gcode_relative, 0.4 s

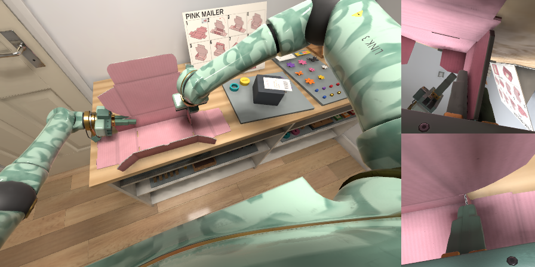R 542 -116 84, 50 0 -86, 0 -100 0, 0. L 576 104 50, -4 -94 -34, 100 -5 0, 5. Base. Camera 135 -23 524, 51 -18 -84, -34 -94 0

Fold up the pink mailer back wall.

T1 G91 G1 X-21.2 Y-2.4 Z21.2 A0.1 B5.7 C-0.9 S0.4
T2 G91 G1 X-0.6 Y0.2 Z-0.6 A0.0 B0.0 C0.0 S0.5
